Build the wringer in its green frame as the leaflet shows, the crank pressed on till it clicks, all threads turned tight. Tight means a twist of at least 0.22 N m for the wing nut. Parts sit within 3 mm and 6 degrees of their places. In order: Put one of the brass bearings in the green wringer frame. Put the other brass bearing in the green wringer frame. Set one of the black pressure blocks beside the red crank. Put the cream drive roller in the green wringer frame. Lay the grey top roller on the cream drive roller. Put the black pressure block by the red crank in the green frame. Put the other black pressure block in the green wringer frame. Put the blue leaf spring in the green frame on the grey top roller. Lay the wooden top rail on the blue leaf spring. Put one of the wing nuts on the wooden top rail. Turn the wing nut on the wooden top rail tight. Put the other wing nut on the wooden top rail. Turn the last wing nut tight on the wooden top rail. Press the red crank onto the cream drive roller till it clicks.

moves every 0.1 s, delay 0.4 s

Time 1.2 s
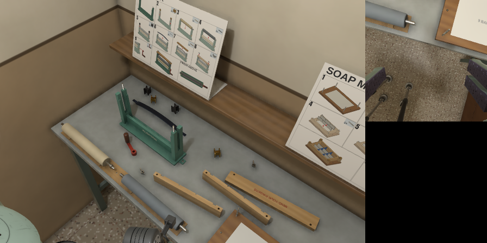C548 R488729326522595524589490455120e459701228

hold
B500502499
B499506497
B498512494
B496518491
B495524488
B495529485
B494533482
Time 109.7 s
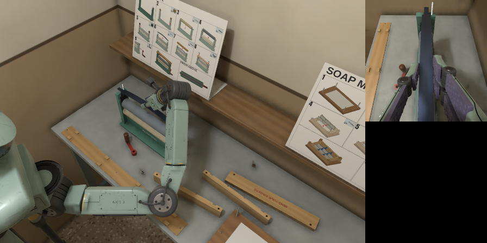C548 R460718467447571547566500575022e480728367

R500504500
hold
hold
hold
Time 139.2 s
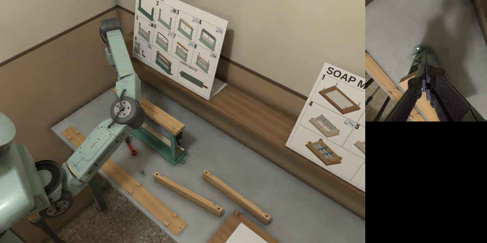C548 R431716506500600500595500531000e452685423

R483499477
R479499486
R478500496
R480500506
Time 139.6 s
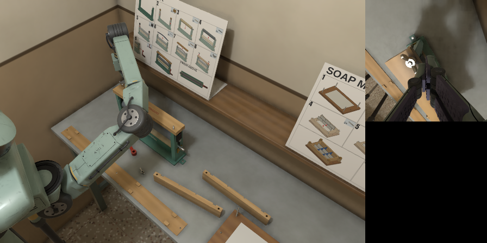C548 R437717496500600501595500531000e459685413

R483500520
R486500531
R490500533
R497501528
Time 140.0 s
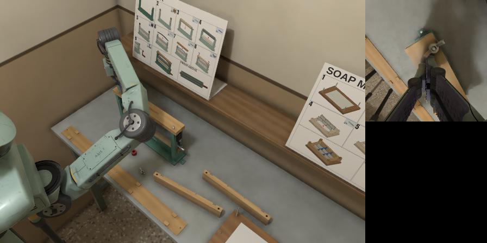C548 R430716489500600501595500531000e461684409

R508500521
R518500514
R525500504
R527501495
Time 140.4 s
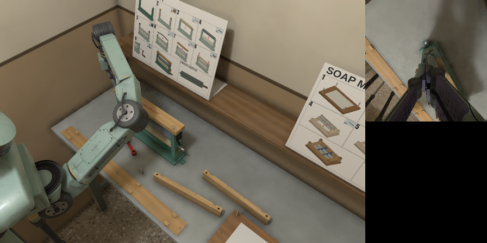C548 R423716500500600500595500531000e453684420

R525500486
R518500480
R509499476
R502500474
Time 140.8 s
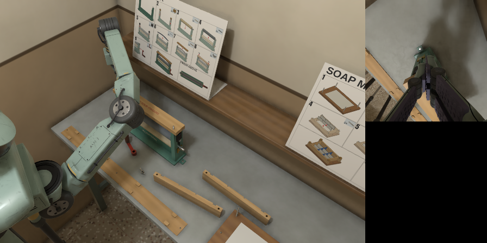C548 R429716506500600500595500531000e451685423

R493500474
R485500478
R479499486
R477499495
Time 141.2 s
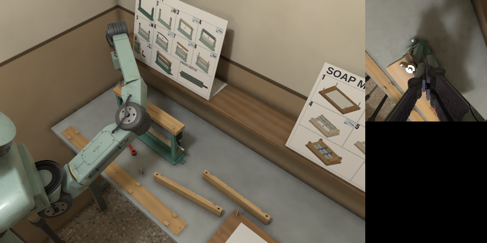C548 R437717499500600501595500531000e457685415

R478500509
R483500521
R487500530
R490501533
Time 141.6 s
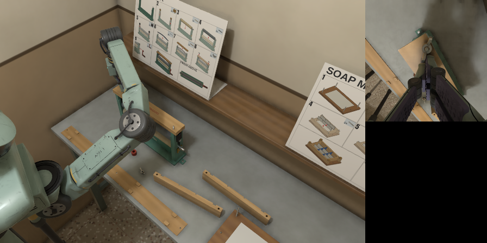C548 R432717490500600501595499531000e461683408

R498501528
R507500520
R517500512
R524500505
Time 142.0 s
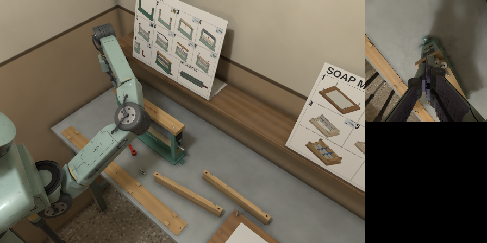C548 R424716497500600500595500531000e455683417

R527500496
R527500487
R521500478
R512500473
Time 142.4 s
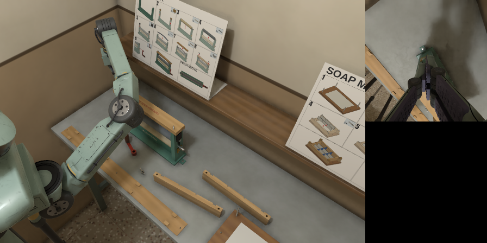C548 R426716506500600500595500531000e450684424

R499500472e515501477
R489500473e512500481
R482500479e506498488
R478499488e501497496
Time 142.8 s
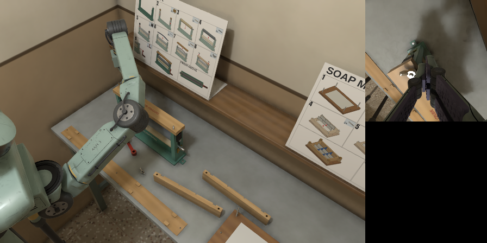C548 R436716501500600501595500531000e456684417

R479500499
R481500509
R484500523
R486500534
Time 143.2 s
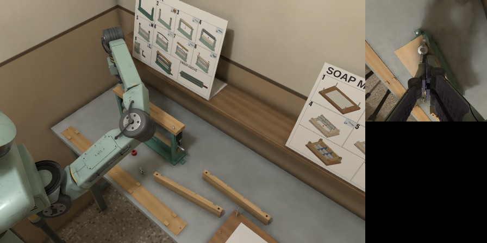C548 R433717490500600501595499531000e461684409

R491500534
R500501526
R512500517
R520500512
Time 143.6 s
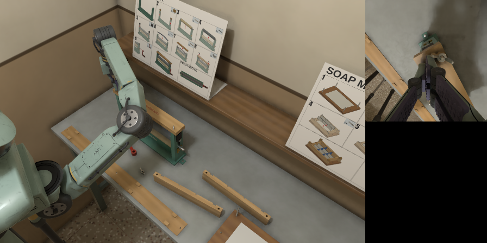C548 R426716494500600500595500531000e457683414

R527500502
R529500492
R524500483
R516500477
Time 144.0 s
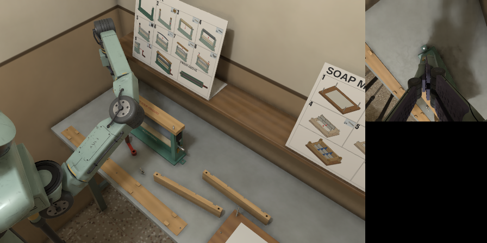C548 R425716505500600500595500531000e450684423

R505500474
R497500473
R488500476
R482499481
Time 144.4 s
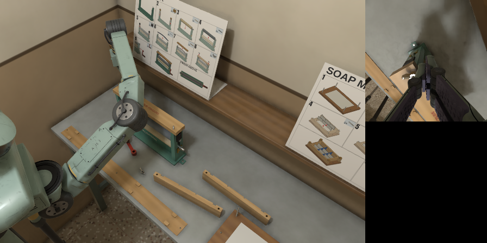C548 R436716503500600500595500531000e454685419

R479499490
R479498498
R486488501
R494479501
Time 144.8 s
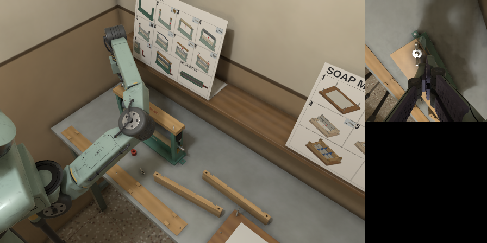C548 R435717492500600501595500531000e460684410

R500482500
hold
hold
hold
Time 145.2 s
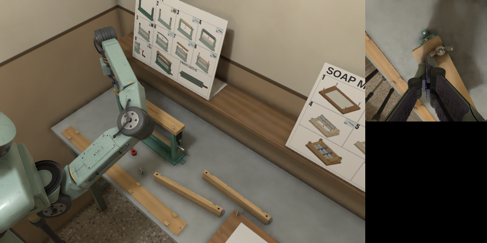C548 R427715490500600500595500531000e459682410

R502500506500486499540
R504501511500472499540
R505501513500467500540
R505501513500466500539
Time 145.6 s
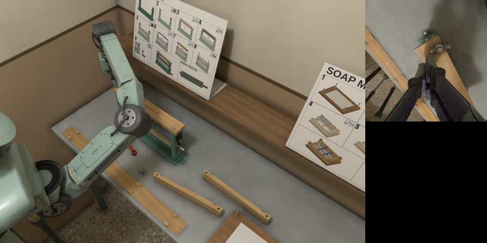C548 R427710490500600500595500531000e458680410

R505500512500466500500
R505501512500466500500
R504502508500466499500
R501502504500466499500
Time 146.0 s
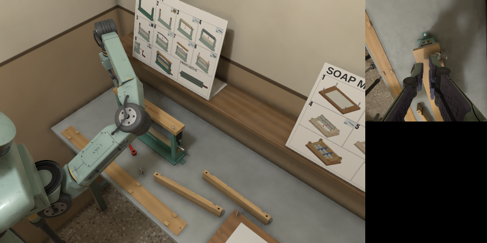C548 R429710493500600500580500559013e457682414

R500503502500466500500
R500503501500467500500
R500503500500466500500e501502499
R500504500500468500500e501497496
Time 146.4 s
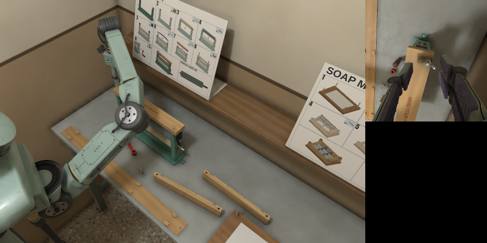C548 R431711498500600500542500591044e455686419

R501510500500476500500
R500514500500486500500
R500511500500494500500
R500504500
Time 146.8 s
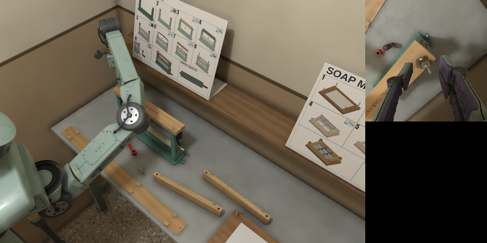C548 R431712499500600500493500600044e456688420

hold
hold
R500500500500500500460
R500500500500500500460
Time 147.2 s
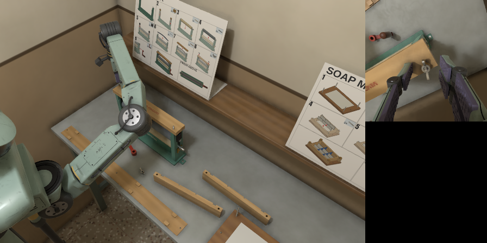C548 R431716499500600500469500595044e457689419

R500500500500500500460
R500500500500500500463
hold
hold
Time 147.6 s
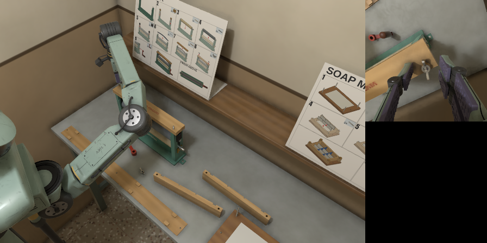C548 R431716499500600500468500595041e457689419

hold
hold
hold
hold
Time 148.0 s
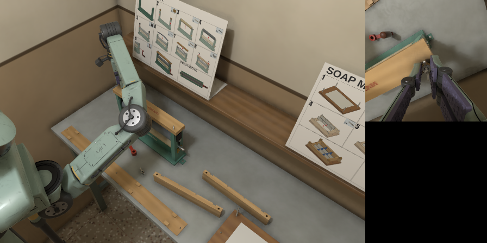C548 R431717498500600500468500595013e457689419

R500500501500504500500
R500500501501522500500
R500500501501542500500
R500500501501552500500
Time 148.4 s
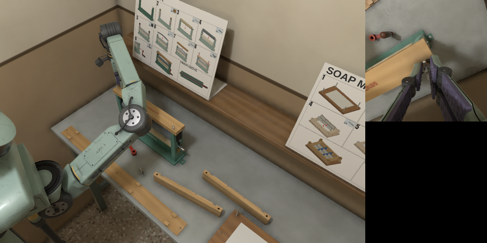C548 R431717498500600500468500595012e457689419

R500500501501553500500
R500500501501555500500
R500500501501554500500
R500500501501554500500
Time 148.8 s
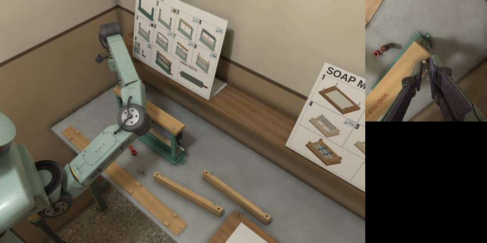C548 R431717498500600500508500600012e457688418

R501500501501555500500
R501500501501554500500
R501500501501555500500e499498499
R501500501500555500500
